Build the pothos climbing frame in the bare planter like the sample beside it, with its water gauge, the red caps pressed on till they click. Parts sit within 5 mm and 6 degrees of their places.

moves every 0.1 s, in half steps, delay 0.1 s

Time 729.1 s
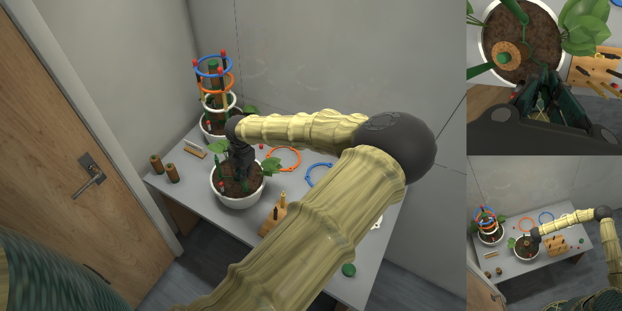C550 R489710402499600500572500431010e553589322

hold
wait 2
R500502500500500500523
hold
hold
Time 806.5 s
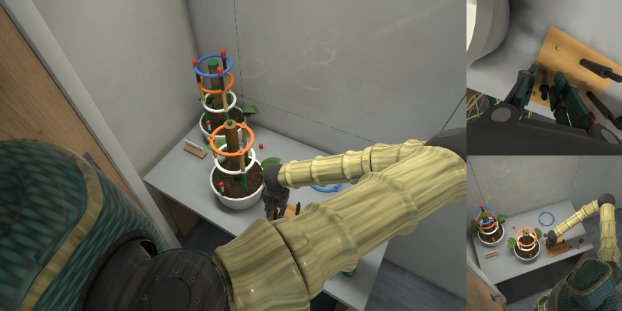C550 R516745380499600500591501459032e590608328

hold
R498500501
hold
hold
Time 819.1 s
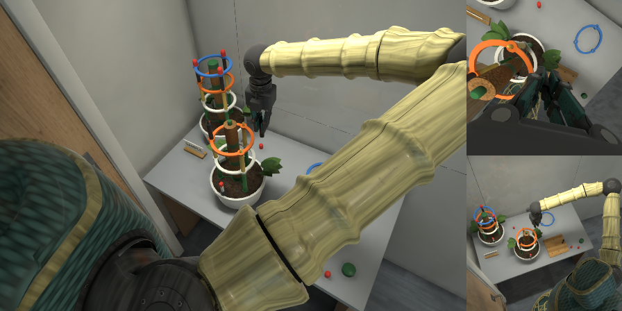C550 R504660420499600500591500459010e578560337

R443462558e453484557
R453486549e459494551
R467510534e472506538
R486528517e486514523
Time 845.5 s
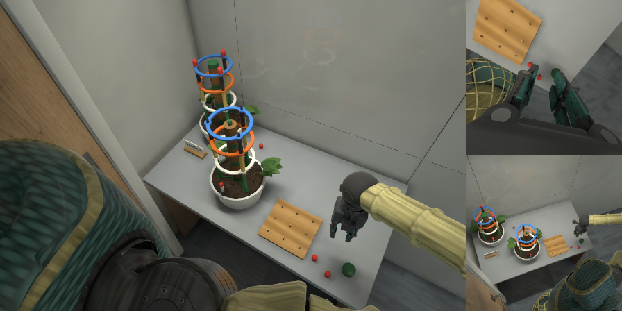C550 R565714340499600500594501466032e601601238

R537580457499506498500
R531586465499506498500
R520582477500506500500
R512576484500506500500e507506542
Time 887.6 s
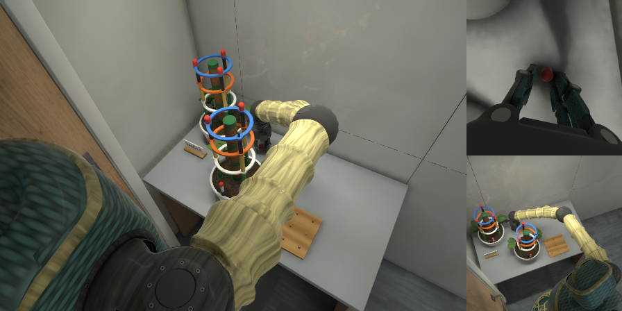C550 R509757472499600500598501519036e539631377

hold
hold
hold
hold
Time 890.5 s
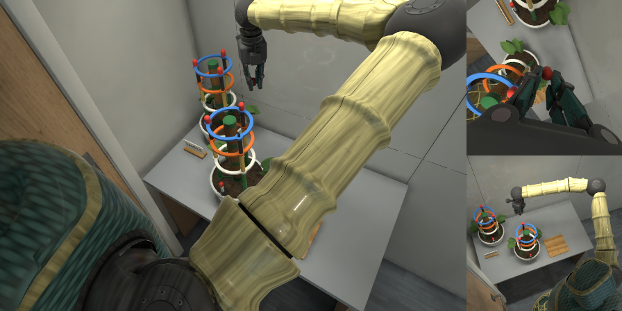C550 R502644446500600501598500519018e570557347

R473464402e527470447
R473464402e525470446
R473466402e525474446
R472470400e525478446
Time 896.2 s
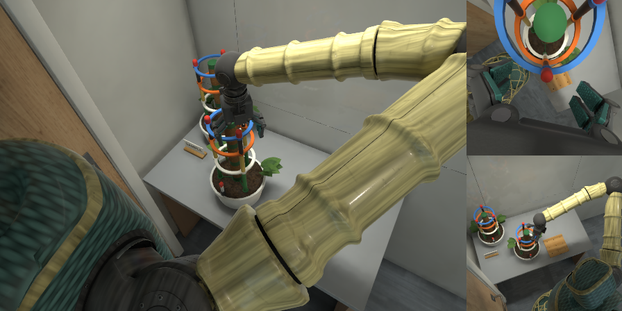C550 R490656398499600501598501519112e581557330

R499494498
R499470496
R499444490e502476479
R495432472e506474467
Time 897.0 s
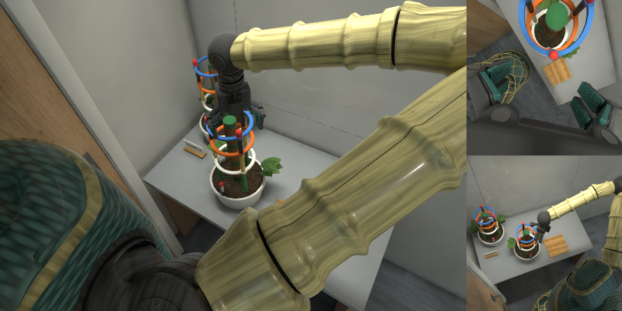C550 R488637386500600501598500519112e584547318

R495472464
R496484482
hold
hold
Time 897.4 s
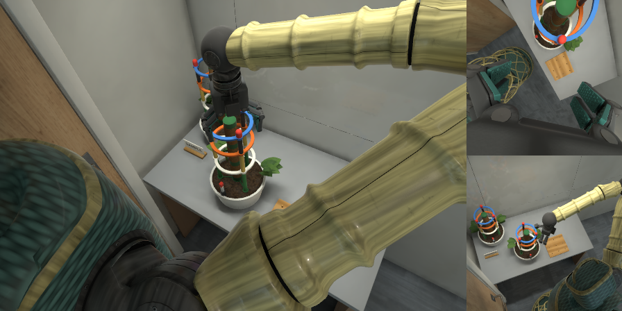C550 R488632380500600501598500519112e584545314

hold
hold
hold
hold
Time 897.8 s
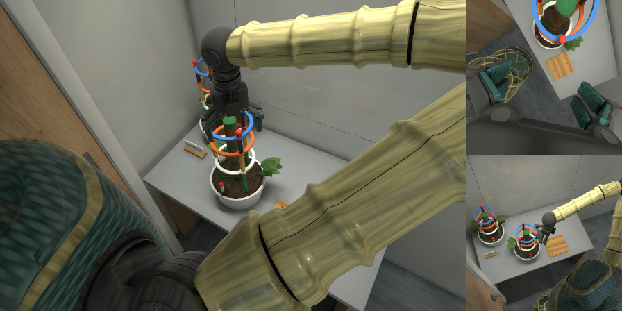C550 R488632380500600500598500519112e584545314

hold
hold
hold
hold
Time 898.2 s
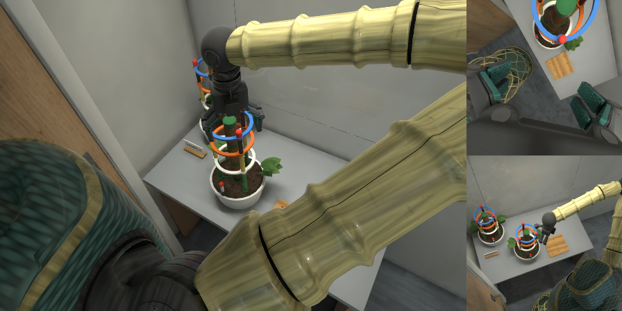C550 R488632380500600500598500519112e584545314

hold
hold
hold
hold
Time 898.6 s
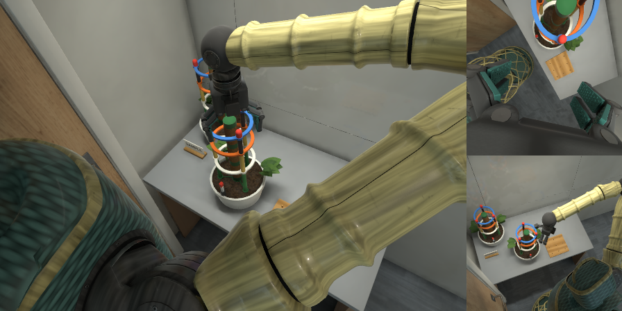C550 R488632380500600500598500519112e584545314

done
